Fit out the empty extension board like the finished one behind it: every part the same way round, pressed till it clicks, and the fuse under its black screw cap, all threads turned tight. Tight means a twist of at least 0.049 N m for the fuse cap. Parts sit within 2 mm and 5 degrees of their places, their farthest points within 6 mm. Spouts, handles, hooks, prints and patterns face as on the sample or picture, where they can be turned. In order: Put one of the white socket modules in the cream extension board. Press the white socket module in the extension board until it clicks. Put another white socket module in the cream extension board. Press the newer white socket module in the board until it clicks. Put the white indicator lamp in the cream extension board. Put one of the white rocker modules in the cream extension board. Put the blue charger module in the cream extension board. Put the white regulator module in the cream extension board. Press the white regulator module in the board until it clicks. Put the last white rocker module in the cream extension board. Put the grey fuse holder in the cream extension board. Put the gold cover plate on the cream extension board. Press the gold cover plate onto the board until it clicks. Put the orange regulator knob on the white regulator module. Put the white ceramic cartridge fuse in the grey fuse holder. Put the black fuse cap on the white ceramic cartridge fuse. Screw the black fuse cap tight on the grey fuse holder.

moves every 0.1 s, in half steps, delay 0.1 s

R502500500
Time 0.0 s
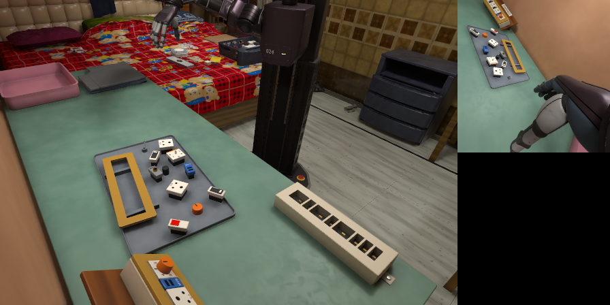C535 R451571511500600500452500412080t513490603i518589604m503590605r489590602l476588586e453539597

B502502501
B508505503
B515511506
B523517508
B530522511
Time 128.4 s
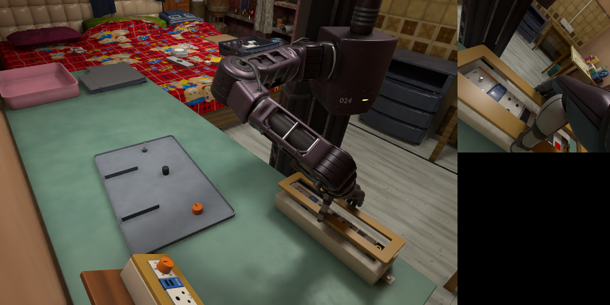C535 R567623368501600501578498563080t512488603i518589604m504588606r490588603l477584588e506559395

R502516502500500500500
R502514502
R502508502
hold
hold
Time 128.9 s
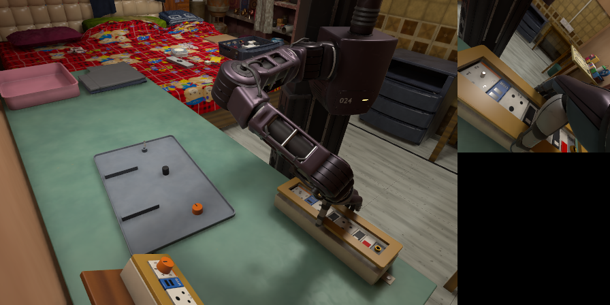C535 R567627368502600501578498562080t512488603i518589604m504588606r490588603l477584588e506561394

hold
R502500500502500500500
R502502500
R502506502
R502510502
R502512502
R502512500
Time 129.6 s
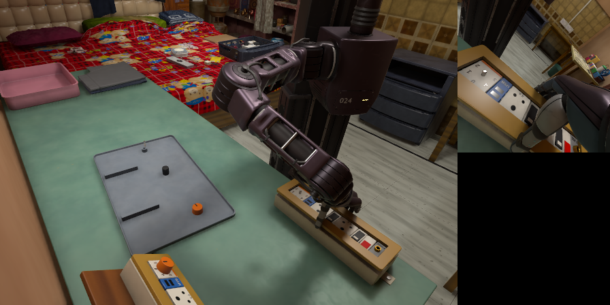C535 R567629368502600502578497562080t512488603i518589604m504588606r490588603l477584588e507562394

R502512502
R502512502
Ri499492502m500497500r500499500
hold
R502502502500500500500
hold
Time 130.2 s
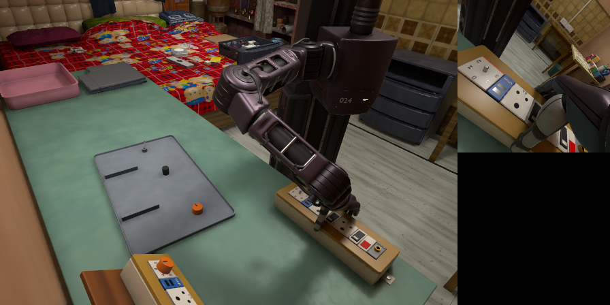C535 R567631368502600502578497562080t512488602i518589604m504588606r490588603l477584588e507563393

hold
R502500500t500507502i500496501m500499500
R502496500t500501500i500501500m500501500r500501500
R502486500t500498499i500503499m500502500r500502499l500502499
R502476502t500496498i500505498m500505499r500505498l500503498
R502478502t500496498i500504498m500504498r500504498l500503498e497484503
Rt500499499m500504497r500504498l500506496
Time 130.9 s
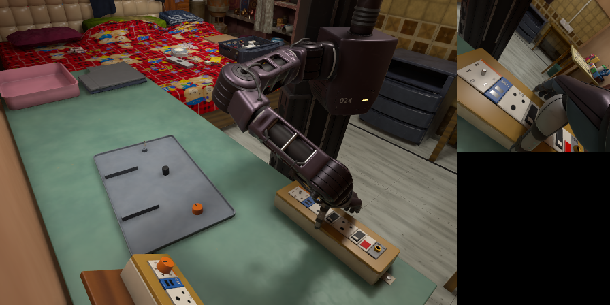C535 R567629368502600502578497562080t512485601i518592603m504590605r490590602l477586587e507562394

Rl499508495
Rm500502499
Rl499503498
Rt501514504i500486502m500489503r500488502l500488507
Rt500513504
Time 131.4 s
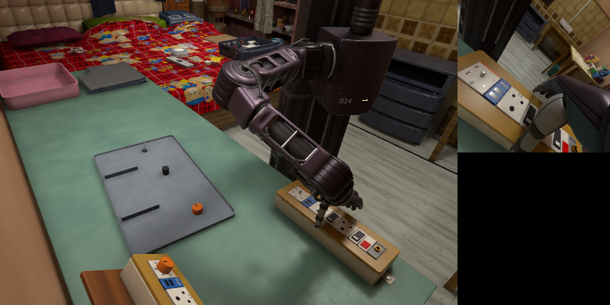C535 R567627368502600502578497562080t512485601i518591604m504594603r490594600l476592583e507561394

R502498500t500509503i500490501m500489502
R502498498498500502500t500503501i500496500m500494500r500494501
R504498499t500502500m500495500r500494500l500497501
R504500499t500502500i500498500m500495500r500495500
Rt500505500m500495500r500497500
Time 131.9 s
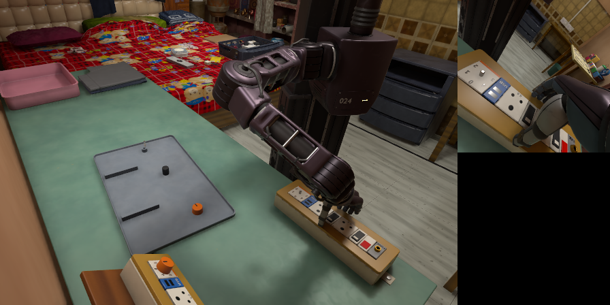C535 R567627367501600501578498562068t512497604i517576606m504580605r490578602l477578591e507561394

R502498500t500502500m499500500
R502498500498500502500t500507501i500497500m500499500
R504498499t500503500i501500500m500499500
Rt500505500i500499500m500498500
Rt500508500i500496500m500497500
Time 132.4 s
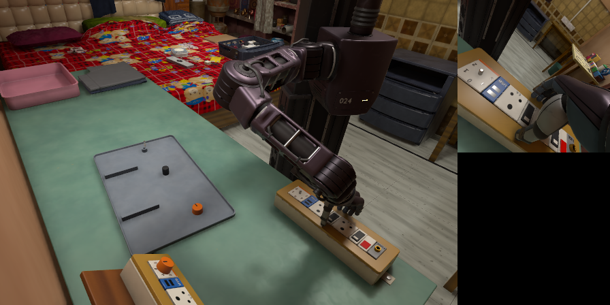C535 R568627367501600500578499562059t513504605i518575606m503576605r490577602l476577591e508561393

R502502500t500499500i500501500m500499500l501499501
R502508500m500501500
R502514500m500501500l501500500
R500518500500500502500t500495500l500501500
R500524500t499495499
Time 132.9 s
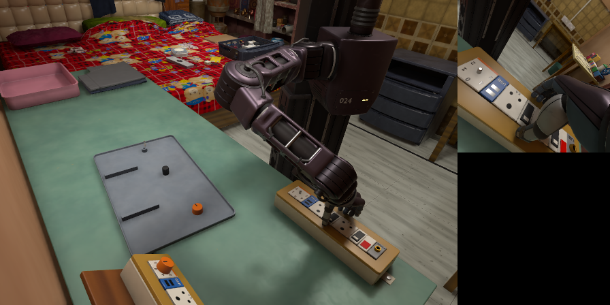C535 R568628367500600500578500562056t513506605i518575606m504574605r490577602l477576591e508561393

R498530500m500502501
R498532500t499495499
Rt499495500
R496514499m499504501
R496478499t499495500i499502500
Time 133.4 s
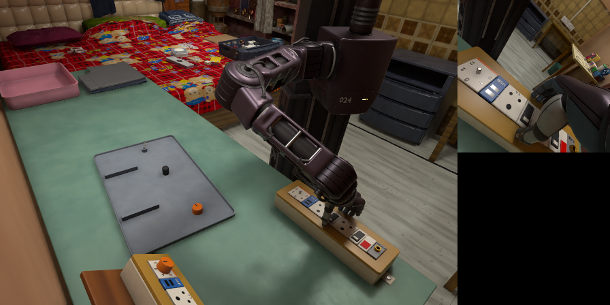C535 R568628367501600500578499562057t513504604i518574605m504573605r490577602l477578591e508562393

R498460500m500504501e492478508
R502464500t501500500m500501500e494478507
Rt500502500m500499500e500488502
Rt500503500i501499500
hold
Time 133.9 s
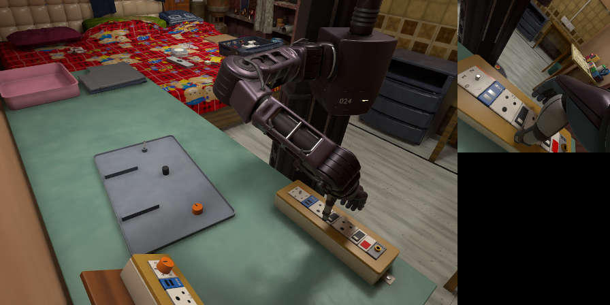C535 R568623367500600500578500562063t512501604i517576605m503577606r490577602l477578591e507558394

hold
Rt500499501i500502501r500498500
Rt500495501i501506501m501504500r500486497l501493502
Rt500491500i501511499m502509500r501464482l503473499
Rt500489498i502510498m502511499r501463466l506456482
Rm501509499r501475459l504464462
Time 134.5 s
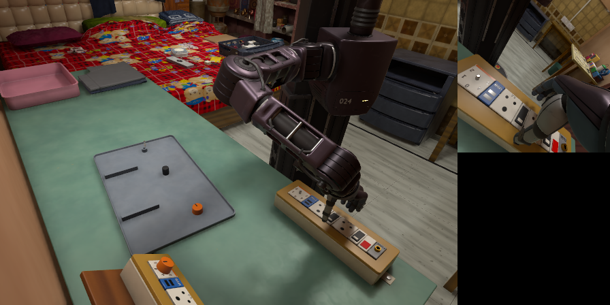C535 R568623366500600500578500562071t512497605i519582606m504581606r490558597l478567593e507558394

Ri501503499l502485462
Ri500501500l500499480
Rr500500496l500502494
Rl500501497
hold
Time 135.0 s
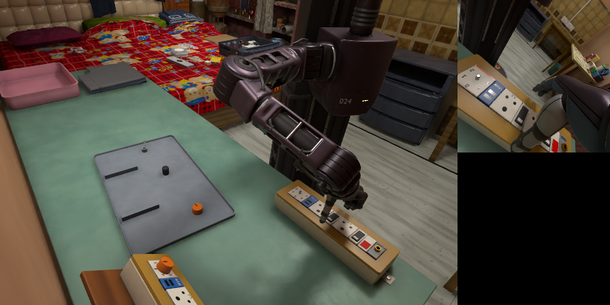C535 R568623366500600500578500562080t512490603i520589604m505589605r491533556l482532553e507558394

hold
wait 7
R488500506500508500500t500505502i500497501m500495501
R470502507500520500500t500516502i500488501m500487501
R436504512500538500500
R408506516498552500500i500490500m500489500
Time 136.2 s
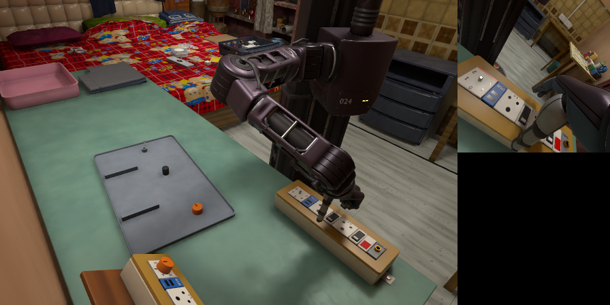C535 R565623367500600500582500558076t512495605i520584606m505584606r491534555l482533550e504559396

R384508521498564500500t500499500i500501500m500499500
R376510523500570500500t501505500i500497500m500496499r500500499l500500499e421520623
R373510524500574500500t500500499i500500499m500499500r501500500l501500500
R374510523500574500500t500506500i500497500m500496500r500500499l501500499
R372510522500574500500t500499500i500498500m501499500r500500501l500500501
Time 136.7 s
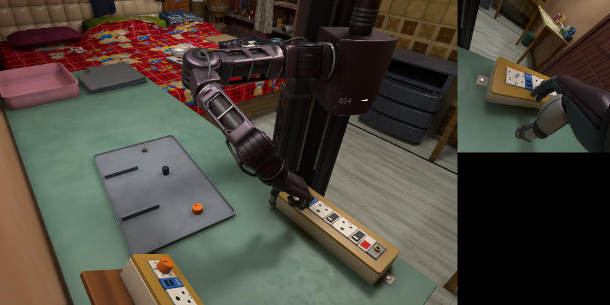C535 R540625371500600500599500513056t513506605i520575606m505574605r491534555l482533550e485563423

R372510522500572500500t500503500i500497500m500497499l500499500
R372510522500572502500t500498500i500499500m501500500l500500501
R372510520502572502500m500501500e497532596
R381510518502568502500
R394510517500562500500
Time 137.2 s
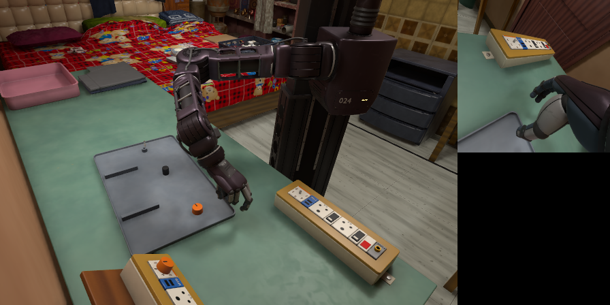C535 R504628377500600499584499445053t513507605i520573605m506572605r492533556l482533550e479572452

R421508513500546502500
R451504507500528502500
R479500501500514502500
R494500501
hold
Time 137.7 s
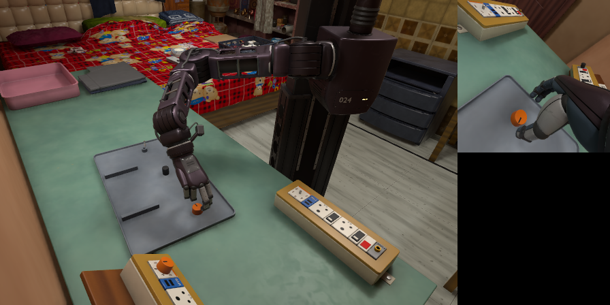C535 R486630380500600499559499419054t512506605i520573606m505573605r492534556l482533551e480574462

hold
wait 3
R505500497
hold
hold
hold
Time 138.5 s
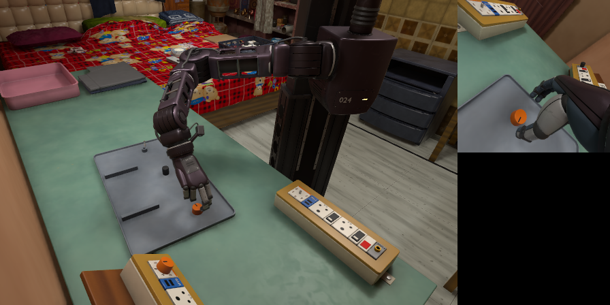C535 R486630379500600499559500419054t512506605i520573606m505573605r492534556l482533551e480574461

R502512500t500503500i500496500m500495500
R502524500
R502530498i500496500m500495500
R502530498t500503500i500496500m500495500
R502524498i500496500m500495500
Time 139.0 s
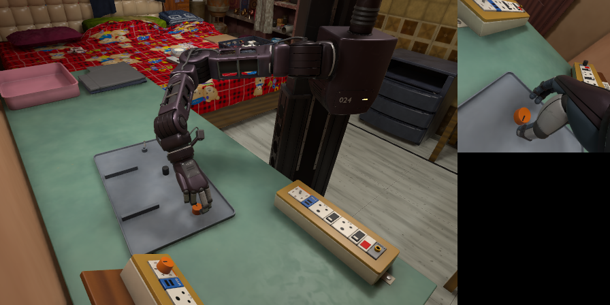C535 R486634379500600499559500419048t513508605i520569606m505568605r492534556l482533551e479574461

R502516500t500503500i500495500m500495500
R502508500t500503500i500495500m500495500
Rt500504500i500495500m500495500
Rt500504500i500494500m500495500
Rt500505500i500494500m500495500
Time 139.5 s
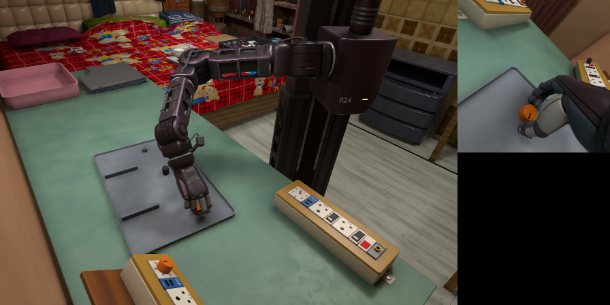C535 R486638379500600499559500419036t513513605i520562606m505560605r492534556l482533551e479574459

Rt500505500i500494500m500495500
Rt500506500i500494500m500495500
Rt500506500i500494500m500495500
Rt500502500i500494500m500499500
Rt500506499i500498499m500498499l500500499
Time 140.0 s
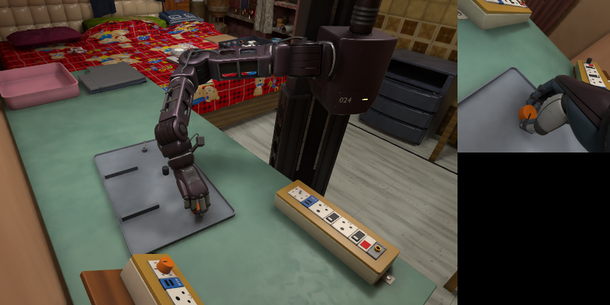C535 R486638379500600499559499419023t513518605i520554606m505554606r492534556l482533551e479574459

Rt501512497i499496498m500496498r500500498l500500498
Rt501513497m500495498l501500498
R502490500i499495498r500500497l501500498
R502476500l501500498
R502462500r500500498
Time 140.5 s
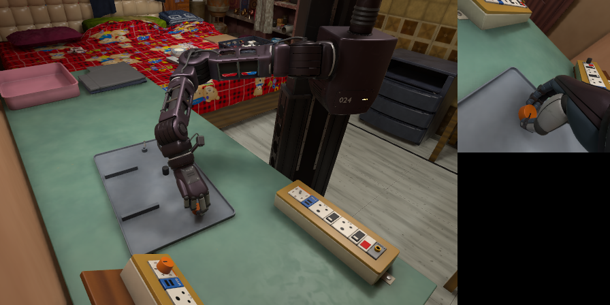C535 R486637379500600499559500419021t513520605i520553605m505554606r492533554l482533548e479574460

R502454500r500500498l500500498
R502462498
R502478498r500500498l500500498
hold
Rr500500498l500501498
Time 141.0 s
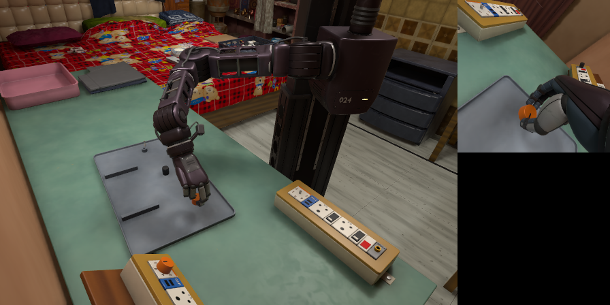C535 R486629379500600499559499419021t513520605i520553605m505554606r492533551l482533546e479573461

hold
R504498501500498500500
R514488501500492500500m500494498r500501499l500501499
R528474502500482500500
R554458504500466500500e499504487
R576452507500450500500
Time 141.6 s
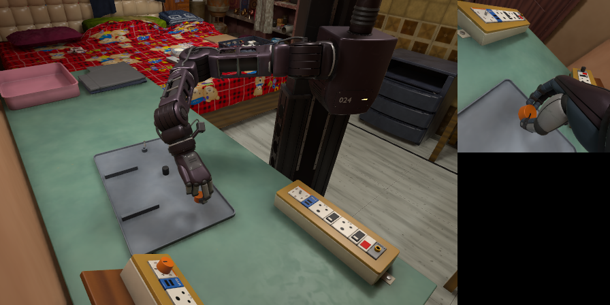C535 R488626380500600499564499423021t513520605i520553605m506554606r492534548l482535543e479573461

R594460509500436500500r500501499
R604478511500430500500t501513497i499494499m499493497
R608492510500428500500t501514496i499493498
R608498512500426500500t501515496m499492497r499501499
R608500512500426500500
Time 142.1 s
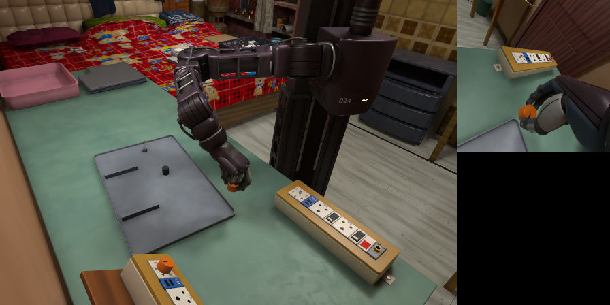C535 R511619382500600499594500466020t513520605i520553606m505554605r492535547l482535543e479571453

R608500512500426500500
R608500512502428500500r500501500
R608500512502428498500
R600504511500434498500
R590508510498440498500e537474408
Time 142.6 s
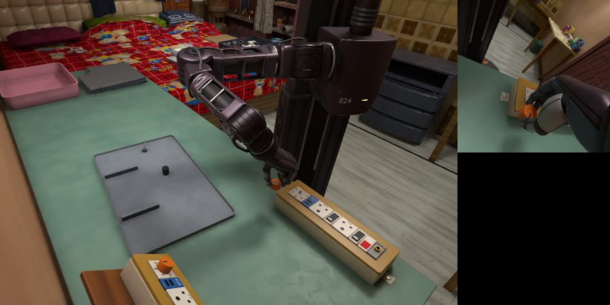C535 R535619385500600499597501523020t513520605i520553605m505553605r491536547l482535543e482565431

R566512507498456500500
R542514505500472500500
R519510504
R508504502
hold
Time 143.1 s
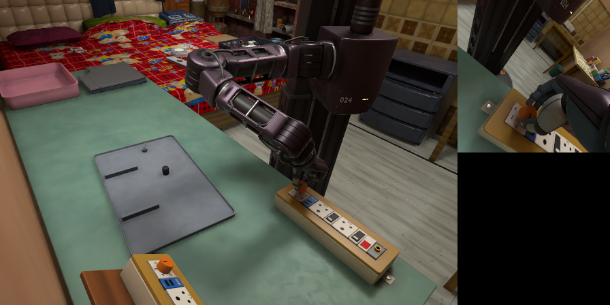C535 R552622387501600499580500560020t513520605i520553605m505553605r491536547l482535543e489561415

hold
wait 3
R500498502
hold
hold
hold
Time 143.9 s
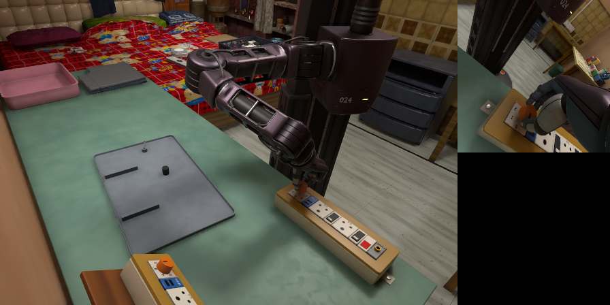C535 R552621387501600499580500560020t513520605i520553605m505553605r491536547l482535543e489561415

R502504500500498500500
R502506500500498502500
R502508500
R502510500
R502512500
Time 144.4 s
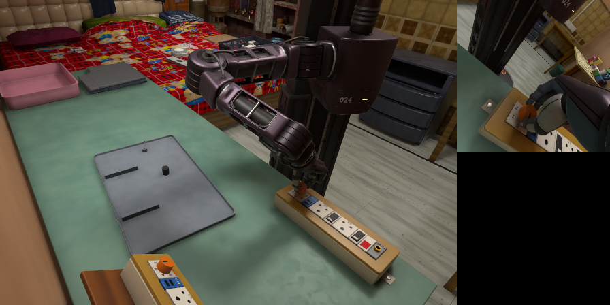C535 R552623387500600499580501560020t513520605i520553605m505553605r491536547l482535543e489562414

R502512502
R502508502
hold
R502500500
hold
hold
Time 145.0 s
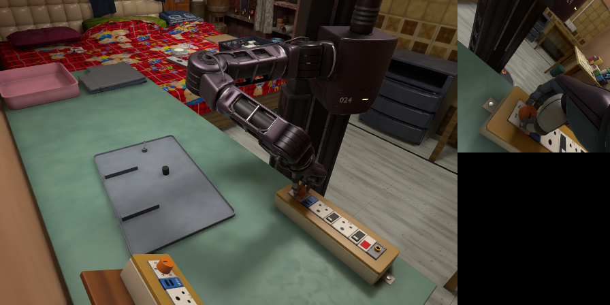C535 R552625387500600499580501560020t513520605i520553605m505553605r491536547l482535543e490562414

R502506500t501522493i498489496m500489495
R502512500t502529489i498486495m500486493
R502518500t502530489i498485495m500486493
R502524500i498486495
R502528500t502530488
R500532500
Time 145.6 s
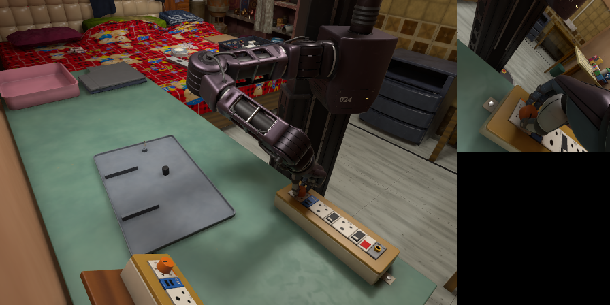C535 R552626387500600498580501560019t513519605i521551605m505552604r491536547l482535543e490563413

hold
R500528498
R498516498
R498504498
R500504498
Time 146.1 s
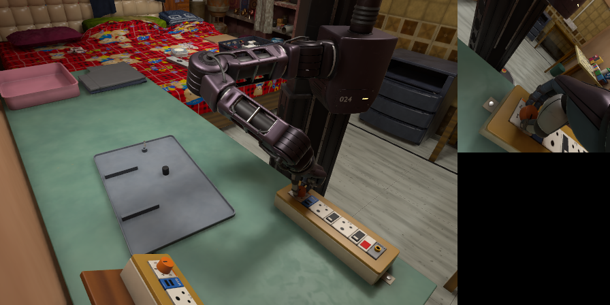C535 R553627387500600498580501560019t512518604i520549604m505551603r491536547l482535543e490563414

hold
hold
R502502498t502516496i498494498m500493498
R502500498t500501500i500500501m500499500
Rt500498500i500502500m500502500
Rt500496500i500503500m500504500
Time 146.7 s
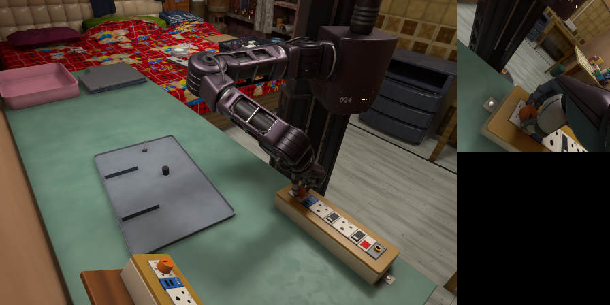C535 R552626387500600499580501560020t512519604i520551605m505552604r491536547l482535543e490563414

Rt500492499i500512499m500511500r500500501l500500501
Rt500493500i500515500m500512501r500500503l500499503
Rt500498500i500510500m500508500r500499503l500499502
Ri499503500r500498505l501499504
R502492502t501507500i499497500m500498500r500498506l501499505
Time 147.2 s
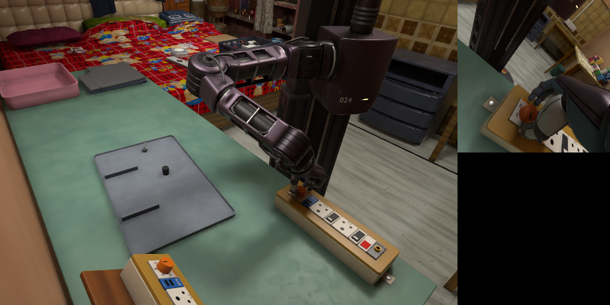C535 R552626387500600499580501560041t512511604i521565605m505564605r491536549l481534545e490563413

R502484502t501515498i499493499m500493499r500499503l501499503
R493472505500504500500t500504500i500499500m500499500r500500502l500500502
R480466508500510500500t501512498i500494499m500495499r500500499l500500499
R455468518500524500500t501514497i500493499m500494499r500500498l500500498
R423482530502540500500t501514497i499492499m500492499
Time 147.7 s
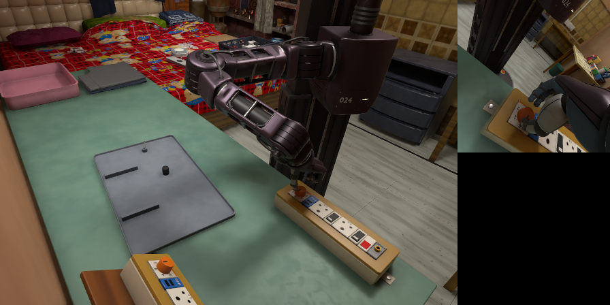C535 R551621387500600499582501558027t513521603i520561605m505561604r492534554l482533549e488562417

R395494540502554500500t499490502i500503501m500503501r500500502l500500501e453534643
R379500544500562500500r500500502e467546665
R373500551500566500500e483536666
R373500553502566500500r500500501e499510656
R371500555503568503500l501500501
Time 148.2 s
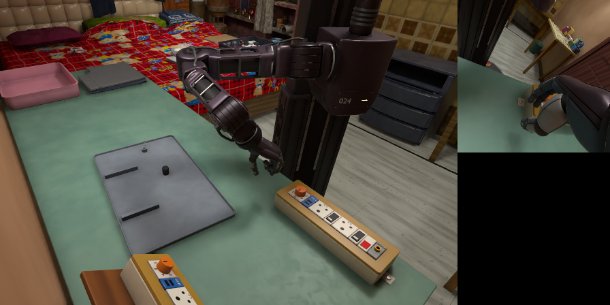C535 R524619397501600499599499515029t513519604i520560605m505561605r492534555l482533549e479570452

R373500555502568502500
R372500559502568502500
R373498561502568502500
R376498566502568500500
R378500569500570500500
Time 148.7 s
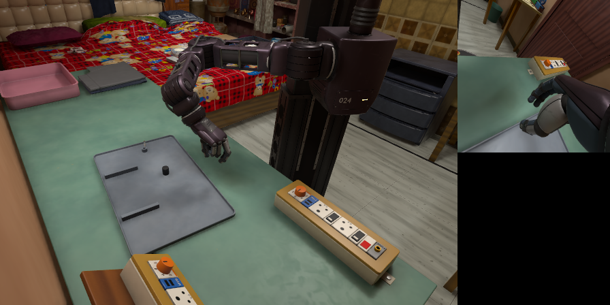C535 R492619412500600500590500457031t513517604i520561605m505561605r492534556l482533550e484570483

R379500571500568502500
R379500571502568502500
R380500575502568500500
R382500578502570500500
R389508575502566502500
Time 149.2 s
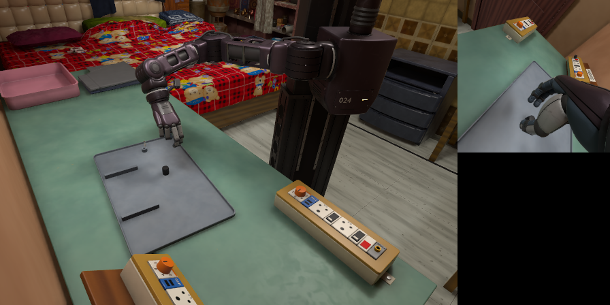C535 R461619430501600500550500414031t513517604i520561605m505561605r492534556l482533550e492570496

R398524569502560502500e495454497
R418532555500550502500e487460487
R440530540502536502500e491490486
R467522519502520502500
hold
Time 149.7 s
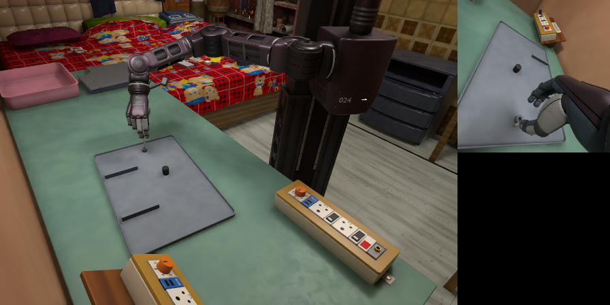C535 R439624446502600500508499400031t513517604i520561605m505561605r492534556l482533550e492566497

R500502500
hold
hold
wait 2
R503500497
R503500495
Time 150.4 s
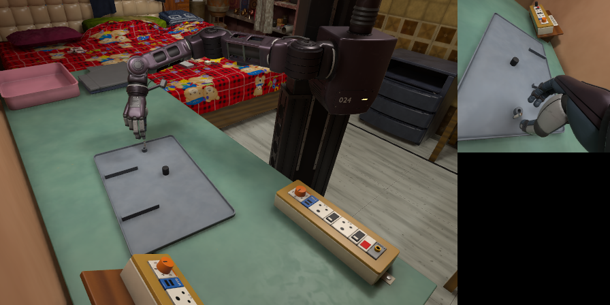C535 R436626448501600500502500400031t513517604i520561605m505561605r492534556l482533550e492566497

hold
hold
hold
R502510498t500505500i500496500m500496500
R502524498
R502530498t500505500i500496500m500496500
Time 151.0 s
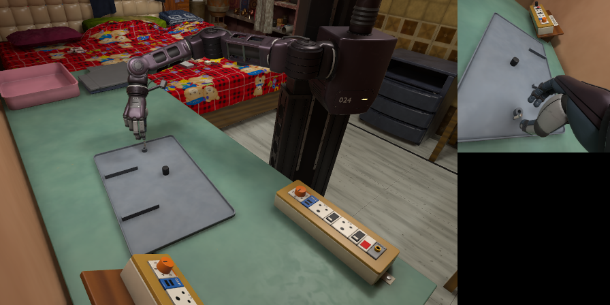C535 R436627447501600500502500400029t513518604i520560605m505561605r492534556l482533550e491567496

R502530498t500504500i500496500m500496500
R502522498t500504500i500496500m500496500
R502516498t500504500i500496500m500496500
Rt500504500i500496500m500496500
R502502498t500504500i500496500m500496500
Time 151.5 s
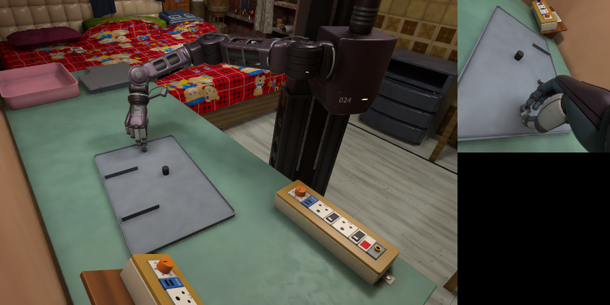C535 R436633447501600500502500400015t513526604i520553605m505554605r492534556l482533550e491571495

Rt500504500i500495500m500496500
Rt500504500i500495500m500496500
Rt500504500i500495500m500496500
Rt500504500i500495500m500496500
Rt500505500i500495500m500495500
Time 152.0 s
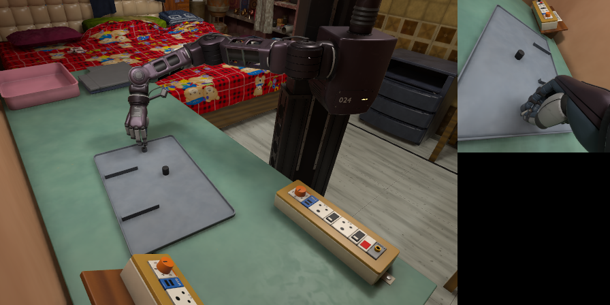C535 R436634447501600500502500400004t513531604i520547605m505548605r492534556l482533550e491571495

Rt500499500i500499500m500495500
Rt500503499i499497499m500500499r500500499l500500499
Rm500501499r500500498
Rt501507498i500497499m500499499l500500498
Rm500498500r500500498
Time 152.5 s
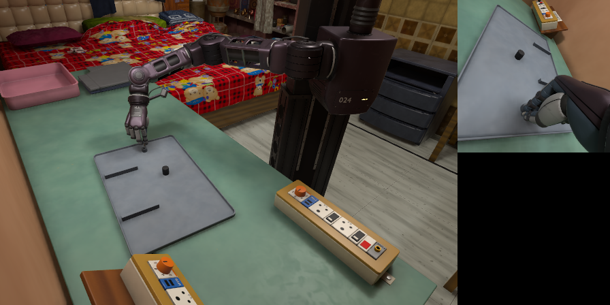C535 R436634447501600500502500400000t512532605i519541605m505545605r492534555l482533549e491571495

hold
R502490498
R502476498
R502460498
R502454498
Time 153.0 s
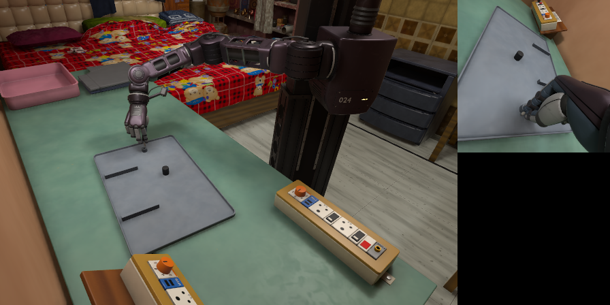C535 R436632447501600500502500400000t512533604i520540605m505545605r492534553l482533548e491570496

R502460498
hold
hold
hold
R510486484
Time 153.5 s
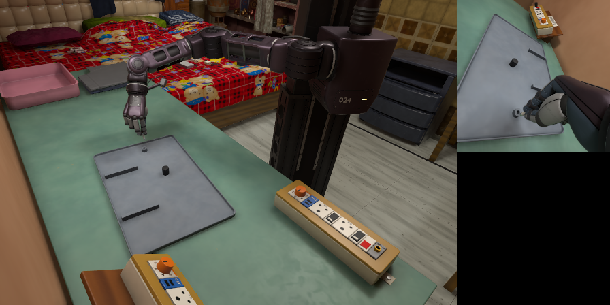C535 R436625447501600500502500400000t512534604i520540605m505545605r492534553l482533548e492566497

R521472464498498500500
R538458431498492502500
R553452401500490502500e488458481
R564464379500488500500e483456467
R571480370498486500500e477468456
